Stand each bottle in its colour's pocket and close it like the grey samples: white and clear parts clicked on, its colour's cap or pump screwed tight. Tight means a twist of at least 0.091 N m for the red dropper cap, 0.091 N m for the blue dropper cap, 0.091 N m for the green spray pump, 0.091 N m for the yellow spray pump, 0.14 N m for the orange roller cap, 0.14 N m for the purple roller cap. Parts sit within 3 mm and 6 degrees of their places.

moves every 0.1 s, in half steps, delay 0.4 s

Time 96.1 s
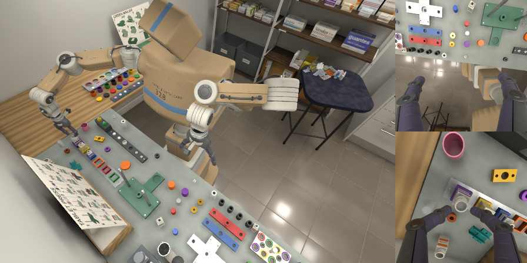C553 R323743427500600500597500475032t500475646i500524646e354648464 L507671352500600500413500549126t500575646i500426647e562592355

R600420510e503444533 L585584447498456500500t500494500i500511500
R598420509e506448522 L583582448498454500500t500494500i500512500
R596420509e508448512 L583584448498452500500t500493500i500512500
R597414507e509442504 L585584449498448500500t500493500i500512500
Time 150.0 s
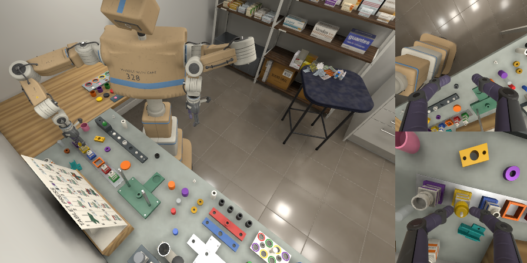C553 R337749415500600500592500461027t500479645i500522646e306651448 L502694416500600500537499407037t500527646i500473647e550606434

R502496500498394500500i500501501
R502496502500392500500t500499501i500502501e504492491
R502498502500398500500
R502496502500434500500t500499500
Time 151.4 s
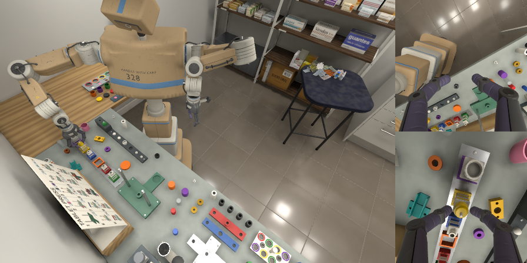C553 R337749415500600500543500590031t500476646i500524647e306649447 L502694416500600500537499407037t500527646i500473647e550606434

R502498502500542500500t500514494i500479491
R502498502500552500500t500520491i500472486
R502496500500554500500t500519492i500473487
R502496502500556500500t500513495i500480492
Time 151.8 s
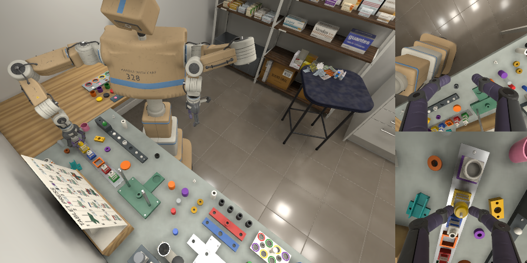C553 R337749415500600501546500589025t500479646i500520647e306650447 L502694416500600500537499407037t500527646i500473647e550606434

R502496502500556502500i500481493
R502496502500556502500
R502498500500554500500
R500498502500556500500t500510497i500484495e500496498
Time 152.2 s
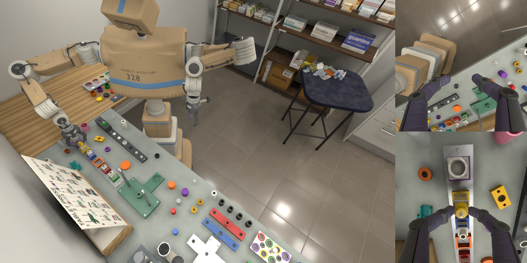C553 R337749415500600501577499563021t500481645i500518646e306650447 L502694416500600500537499407037t500527646i500473647e550606434

R500496502498556500500t500508498i500487496
R502496500498554502500
R502498502500554500500
R502496502500554500500t500509497
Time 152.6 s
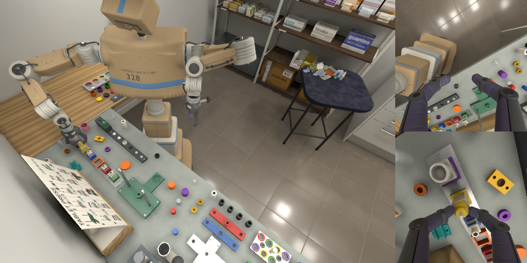C553 R337750415500600501594500533021t500481645i500519646e306651447 L502694416500600500537499407037t500527646i500473647e550606434

R502496502500556500500
R502496502500556500500
R502498502500552500500
R500496502500534502500
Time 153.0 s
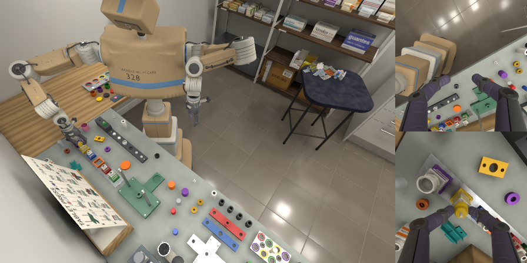C553 R337749415500600500600500495022t500481646i500519646e306651448 L502694416500600500537500407037t500527646i500473647e550606433

Rt500510496i500486495
R502496500500502500500t500512495i500483493
hold
hold
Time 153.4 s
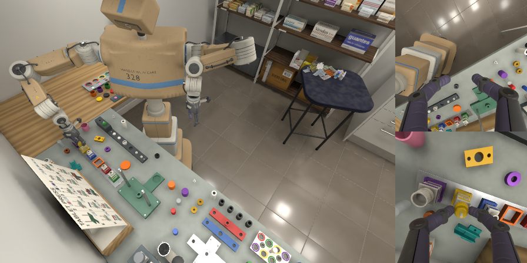C553 R337749415500600500590500457022t500481646i500519646e306652448 L502694416500600500537499407037t500527646i500473647e550606433

Rt500509497i500487496
R502496502t500503499i500496499
Rt500499500i500501500
R502496502500494500500t500497500i500503500
R502496502500458500500t500496500i500503500
R502496502500420500500
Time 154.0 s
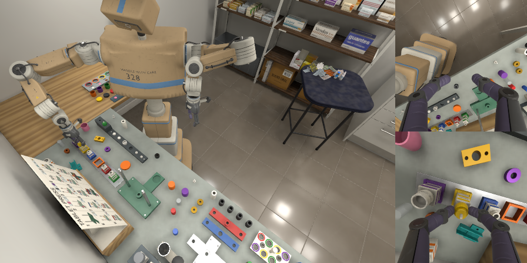C553 R337749415500600500590500457021t500481646i500519646e306652448 L502694416500600500537499407037t500527646i500473647e550606433

R502496502500396500500i500502500e504492491
R502496502500392500500
R502496502500394500500t500499500
R502498502500394500500
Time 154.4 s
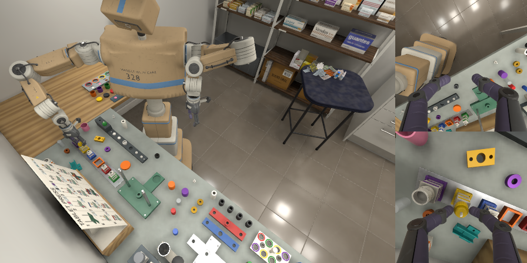C553 R337749415500600500597500474028t500477646i500522647e306652448 L502694416500600500537499407037t500527646i500473647e550606433

R502498502500392500500
R502498502500392500500e501490494
R502496502500392498500
R502496502500394498500
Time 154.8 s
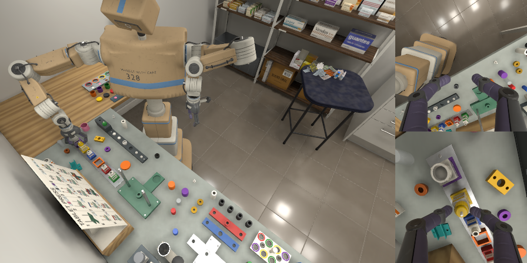C553 R337749415500600501588500547031t500476646i500523647e306650447 L502694416500600500537499407037t500527646i500473647e550606434

R502496502498392500500
R502496500498398500500
R502498502500434500500
R502498502500472500500
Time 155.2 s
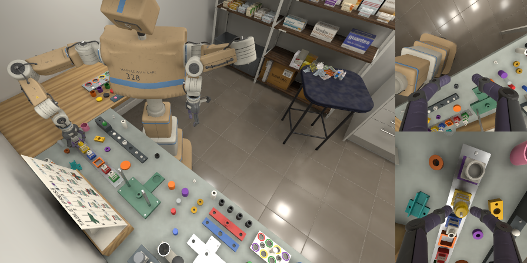C553 R337749415500600501524499597031t500476646i500523647e306649447 L502694416500600500537499407037t500527646i500473647e550606433

hold
hold
Rt500505500i500495500
R502498502
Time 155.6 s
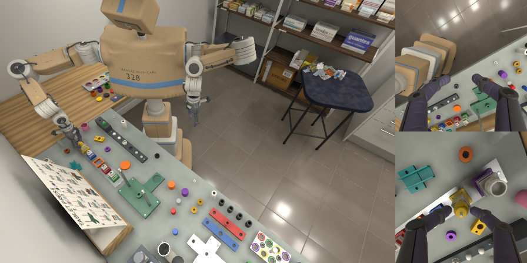C553 R337749415500600501476499597031t500476646i500523647e306649447 L502694416500600500537499407037t500527646i500473647e550606433

Ri500495500
R502498502500504500500t500499500i500498500
R502498502500522500500t500507498i500489497
R502498502500542500500t500514494i500479491
R502498500500552502500t500520492i500472487
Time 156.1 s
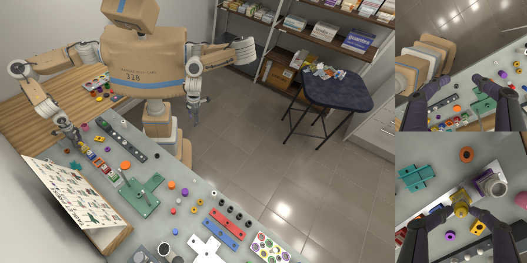C553 R337749415500600500475500597026t500479646i500521647e306649447 L502694416500600500537499407037t500527646i500473647e550606433

R502496500500556502500
R502496500500556500500t500519492i500473487e504496493
R502496502500554500500
R502496502500494500500
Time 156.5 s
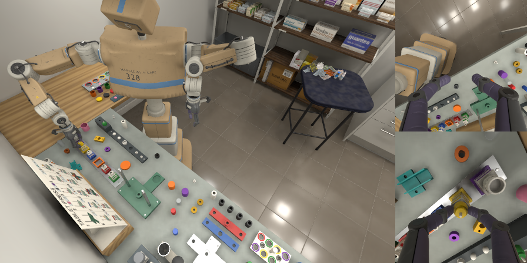C553 R337749415500600500490500599022t500480646i500518646e306649447 L502694416500600500537499407037t500527646i500473647e550606433

hold
hold
hold
hold
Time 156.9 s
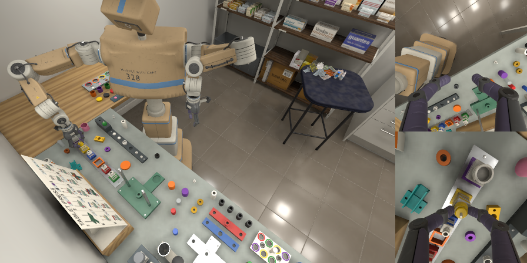C553 R337749415500600500528500596021t500481645i500518646e307649447 L502694416500600500537499407037t500527646i500473647e550606434

Rt500515494i500478490
R502496502t500506498i500491497
Rt500499500i500501500
R502490502t500497500i500503500
R502468502t500495500i500504500
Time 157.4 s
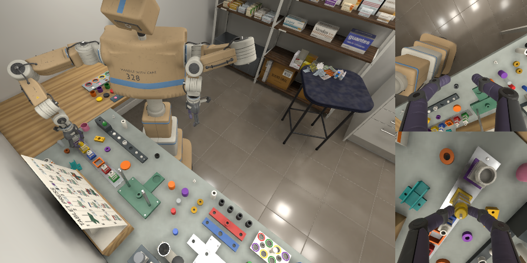C553 R337749415500600500516500599020t500481645i500518646e307649447 L502694416500600500537499407037t500527646i500473647e550606434

R500446500500502500500
R486440491498518502500t500498500i500503500
R470450479498542502500t500495500i500507500
R447464462496574501500t500491500i500511500
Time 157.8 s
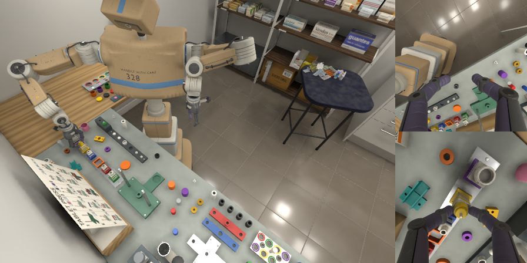C553 R337748415500600501516499599026t500478646i500521646e306649447 L502694416500600500537499407037t500527646i500473647e550606434

R429478448493598503500
R424498447491610502500
R428514447492612500500
R429520450490614498500
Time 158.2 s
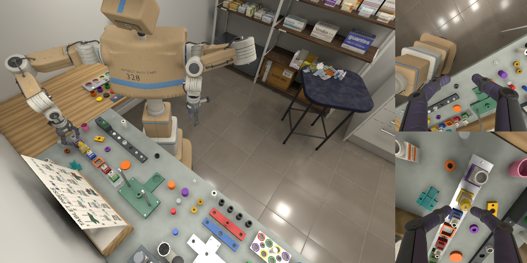C553 R333738412500600499535501594036t500474646i500525646e304645450 L502694416500600500537499407037t500527646i500473647e550606434

R427520449488616497500
R423520450488612497500
R423522450486606497500
R437530460488586497500
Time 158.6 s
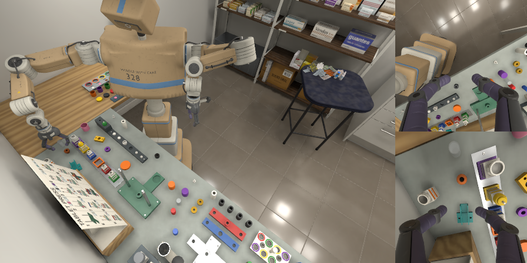C553 R315739399497600495595504532050t500467646i500533646e305646449 L502694416500600500537499407037t500527646i500473647e550606434

R460532475492558498500
R482522488496530501500
hold
hold
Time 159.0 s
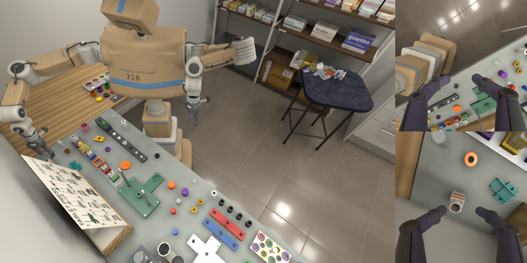C553 R301744390495599491594501467051t500467646i500534646e307650446 L502694416500600499537499407037t500527646i500473647e550606434

hold
R508516502
R512536501500498500500e515514487
R510544502
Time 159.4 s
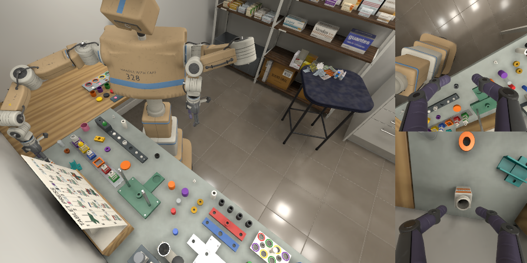C553 R297748387493599489586500449051t500467646i500534646e309653443 L502694416500600500537499407037t500527646i500473647e551606434

R503540503t500504500i500495500
R503526505
R503508503t500504500
Rt500504500i500495500
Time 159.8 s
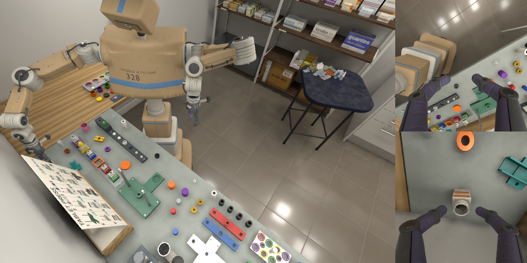C553 R299754387493599489587500450051t500467646i500534646e311655441 L502694416500600500537499407037t500527646i500473647e550606434

Rt500504500i500495500
Rt500504500i500495500
Rt500504500i500495500
Rt500504500i500495500
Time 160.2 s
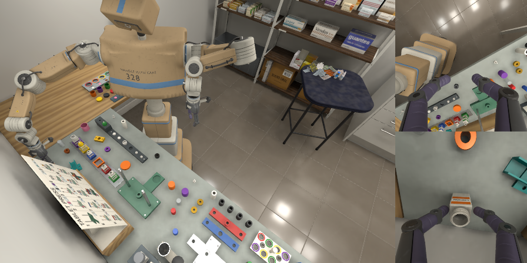C553 R299758387493599489587500450041t500471646i500529647e312658440 L502694416500600500537499407037t500527646i500473647e550606434

Rt500501500i500497499
Rt500504499i500492498
R502492502t500508497i500487495
R503468503500498500500t500510497i500486495
R512442503500492500500t500510497i500485496
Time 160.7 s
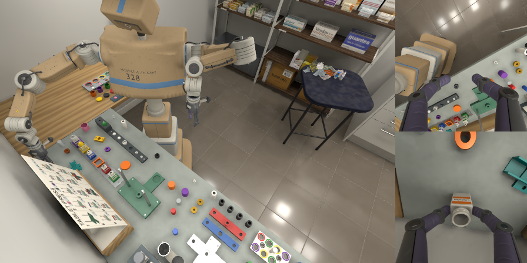C553 R299758387493599489587500450033t500475646i500525647e312658440 L502694416500600500537499407037t500527646i500473647e550606434

R534420501504476499500i500486496
R562414499508462500500t500510497
R587420496511448498500
R605434496513440497500
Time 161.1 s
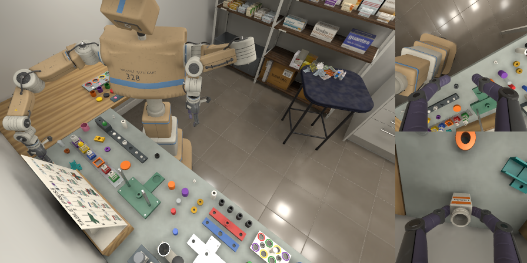C553 R299754387493599489587500451031t500475646i500523646e312657440 L502694416500600500537499407037t500527646i500473647e550606434

R615450498513434497500e529470459
R621460500513430495500e540466449
R622476504512428492500e544462446
R623490506512428492500e552474442
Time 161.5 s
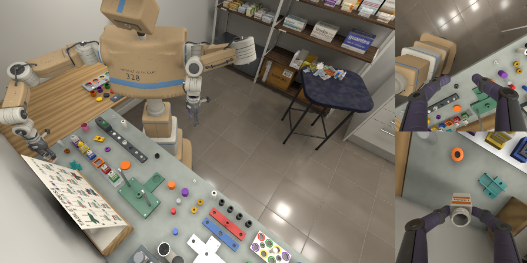C553 R312739387497600493597501478031t500475646i500523646e310649441 L502694416500600500537499407037t500527646i500473647e550606434

R620510512510430492500
R617528515508432490500
R604550519506440489500
R590562518505450489500
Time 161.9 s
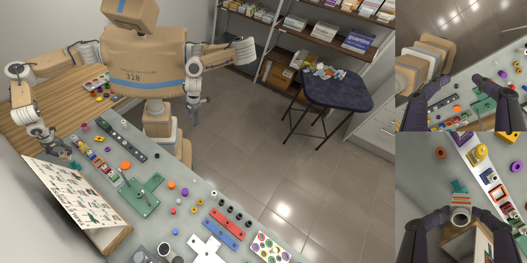C553 R336733386502600501597498526031t500475646i500523646e316642433 L502694416500600500537500407037t500527646i500473647e550606433

R562562516504464493500
R533550509501478494500
R511528505499488496500
R503508503498496498500
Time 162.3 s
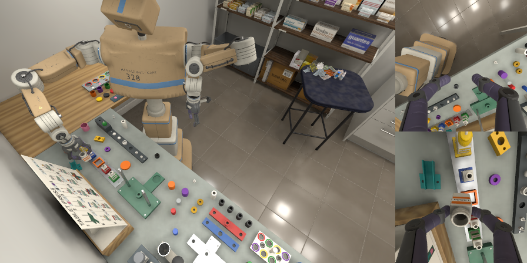C553 R359740389506599508575490566031t500475646i500523646e326644423 L502694416500600500537499407037t500527646i500473647e550606434

hold
R500496502
hold
hold
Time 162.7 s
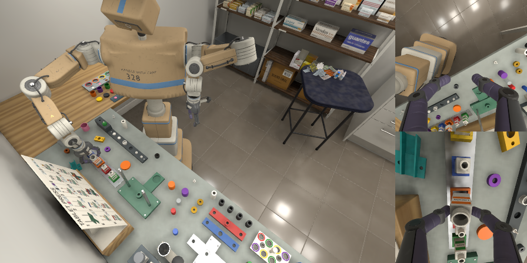C553 R365749390508599510564487576031t500475646i500523646e332650419 L502694416500600500537499407037t500527646i500473647e550606434

hold
R498496502
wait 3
R501500504
R505504507500496500500
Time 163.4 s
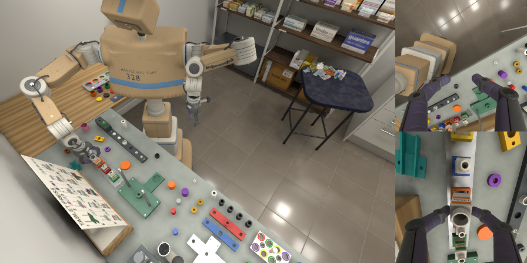C553 R365749390508599510564487576031t500475646i500523646e332650420 L502694416500600500537500407037t500527646i500473647e550606434

R505506507498496500500
R503508505
R502508502
R502508502
R500506500
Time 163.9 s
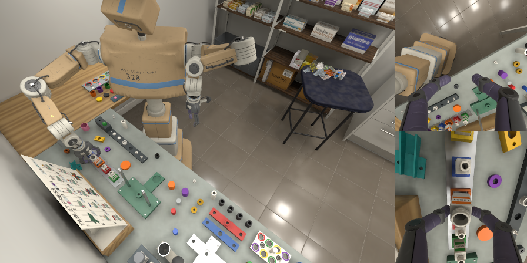C553 R365750391508599510563487577031t500475646i500523646e332650420 L502694416500600500537499407037t500527646i500473647e550606434

R500502498
R500500498496500499500
R501502504490500500500
R500506510484500499500
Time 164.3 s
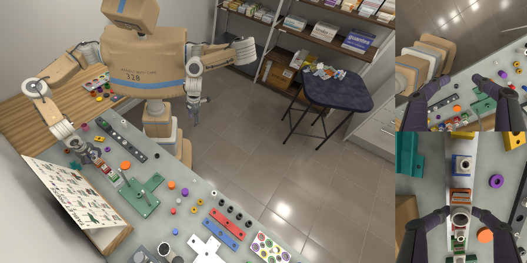C553 R365752391508599510563487577031t500475646i500523646e333652420 L502694416500600500537499407037t500527646i500473647e550606434

R499508512482500498500
R497508512484500499500
R500506510484500499500
R500506510486500499500
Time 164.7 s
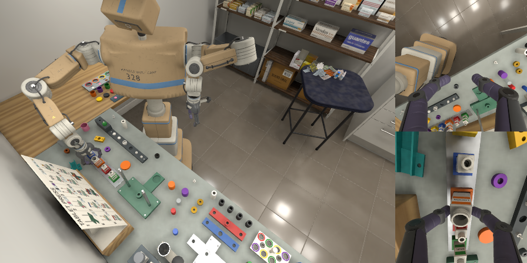C553 R365753390508600505563491577031t500476646i500523646e332652420 L502694416500600500537500407037t500527646i500473647e550606434

R501508506492500498500
R499508504
R502504502
R502500502
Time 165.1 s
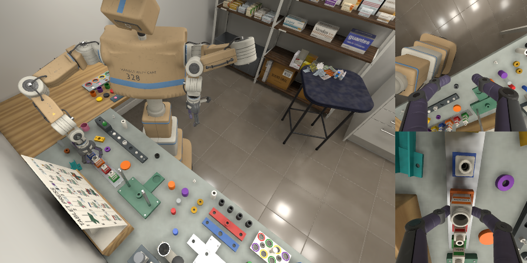C553 R365756392509599494563499578031t500476646i500523646e326654425 L502694416500600500537500407037t500527646i500473647e550606434

hold
hold
Rt500506499i500492498
R502496502t500501500i500499500
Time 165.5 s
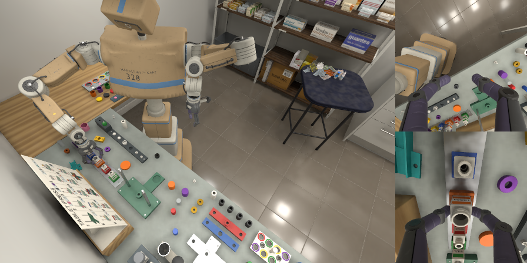C553 R365757392510599492563500578031t500476645i500523646e324655426 L502694416500600500537500407037t500527646i500473647e550606434

Rt500498500i500502500
R500492502t500496500i500504500
R500472502t500496500i500504500
R502450502
R505446507i500503500
R511452515t500501500i500499500
R532460533502500502500t500504500i500493499
R553468557503500505500t500500501i500499500
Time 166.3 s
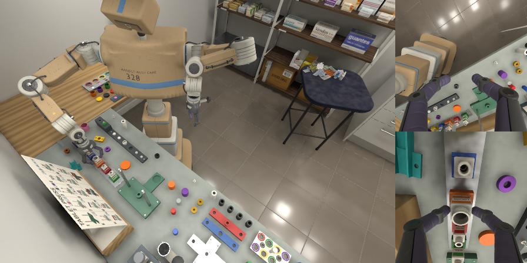C553 R365755392510599492563500578038t500472646i500526646e324654426 L502694416500600500537500407037t500527646i500473647e550606434

R571478577505502507500t500504499i500494499
R579488587507502508500t500499500i500503500
R582502592508502508500e577508449
R579516589509502506500
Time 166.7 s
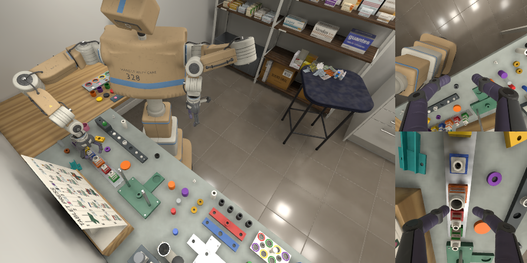C553 R368746395510599492563500578038t500472646i500527646e322649427 L502694416500600500537499407037t500527646i500473647e550606434

R570536581507502506500
R562552573507502506500
R539554547
R519546527503500503500
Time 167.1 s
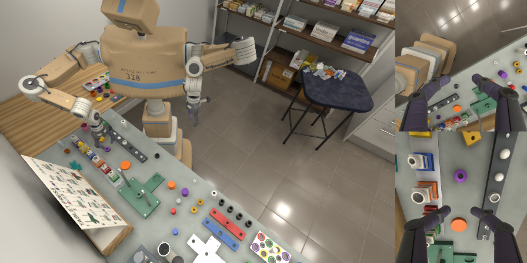C553 R383744412504600495564501577036t500473646i500525646e333650419 L502694416500600500537499407037t500527646i500473647e550606433

R506526511
R501508504500500500500
hold
hold
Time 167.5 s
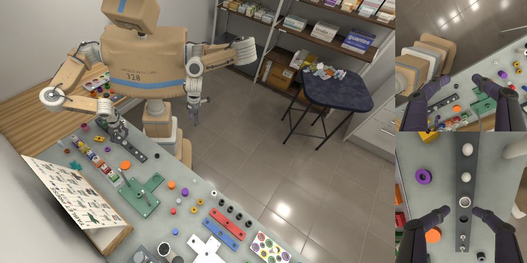C553 R396753425500600499564500576038t500472646i500527646e350660413 L503694416500600500537500407037t500527646i500473647e550606433

R500516502
R500530502t500505500i500496500
R500526502
R500510502t500505500
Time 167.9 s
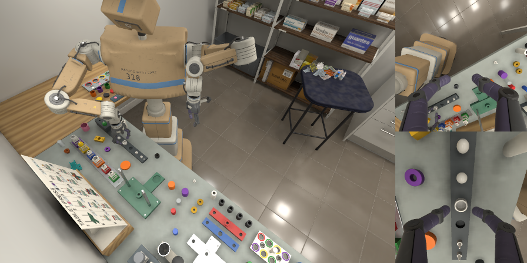C553 R396757426500600500564500576038t500472646i500527646e352663414 L503694416500600500537499407037t500527646i500473647e550606433

Rt500505500i500496500
Rt500505500i500496500
Rt500505500
Rt500499500i500496501
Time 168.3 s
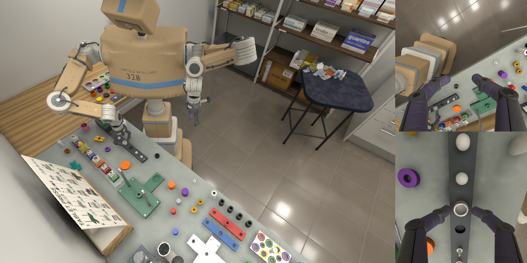C553 R396761426500600500564500576033t500476646i500525646e352666415 L503694416500600500537500407037t500527646i500473647e550606433

R500498502t500502499i500498500
R500494502t500506498i500493498
R496472499t500511496i500488495
R491446494i500487495
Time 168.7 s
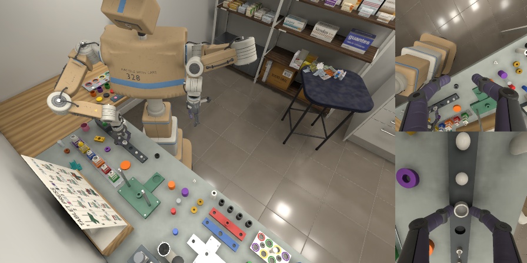C553 R397762426500600500564500576025t500480646i500521646e352666415 L503694416500600500537500407037t500527646i500473647e550606433

R474424478t500511497i500486495
R456414460t500510497
R437418441e430420513
R427430429e434416520
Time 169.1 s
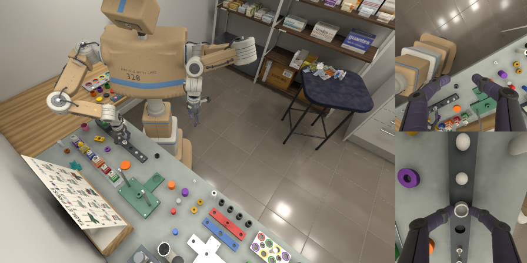C553 R396760426500600500565500576023t500481646i500520646e351665414 L503694416500600500537500407037t500527646i500473647e550606433

R422452417e439432526
R419472411e447458525
R423492412
R432504418
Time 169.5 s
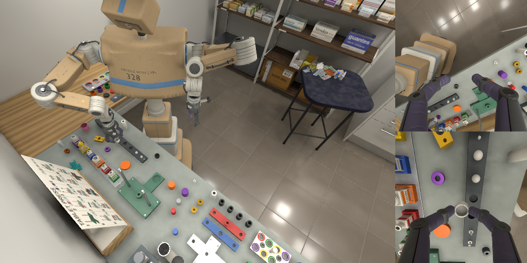C553 R388744419500600500564500576022t500482646i500520646e341651415 L503694416500600500537500407037t500527646i500473647e550606433

R451518442
R472526467
R490518488
R498506498
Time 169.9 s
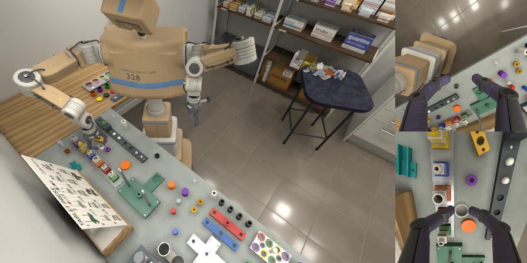C553 R371738399500600501565499576022t500482646i500520646e330641421 L502694416500600499537499407037t500527646i500473647e550606433

hold
R501498504
hold
hold
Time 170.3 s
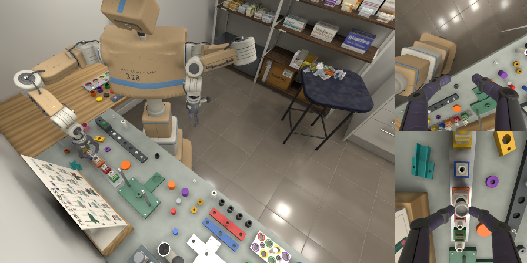C553 R365742392500600501564499576022t500482646i500520646e330644421 L502694416500600500537499407037t500527646i500473647e550606434

hold
R501498504
hold
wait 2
R502500502
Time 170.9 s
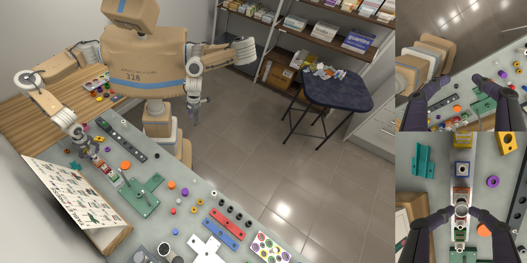C553 R365742392500600500564500576022t500482646i500520646e330644421 L502694416500600500537499407037t500527646i500473647e550606433

R500504502
R500508502
R498508502
R498508502
R500508502
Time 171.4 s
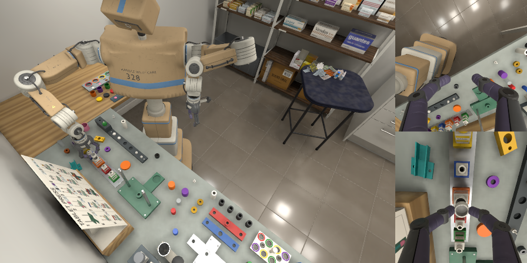C553 R365742392500600500564500576022t500482646i500520646e330644421 L502694416500600500537499407037t500527646i500473647e550606433

R500510502
R500510502
R502510502
R502506502
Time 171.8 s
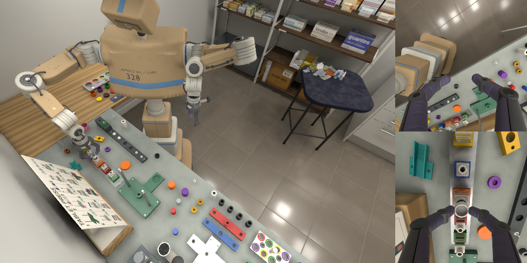C553 R365745392500600500564500576022t500482646i500520646e330645421 L502694416500600500537499407037t500527646i500473647e550606433

R500496502
hold
hold
hold
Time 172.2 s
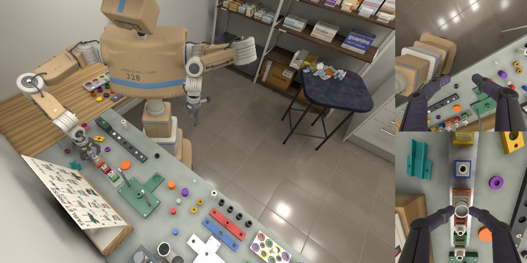C553 R365747392500600500564500576022t500482646i500520646e330647420 L502694416500600500537499407037t500527646i500473647e550606433

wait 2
R499500504
R499502504
R501504504
Rt500507498i500489497
